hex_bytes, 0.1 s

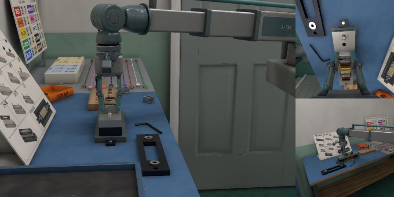R -101 284 1017, 0 100 0, -100 0 -8, 30. Base. Camera 1217, 0 25 97, 100 0 0

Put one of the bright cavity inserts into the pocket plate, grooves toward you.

800800800800800800FFF800800800
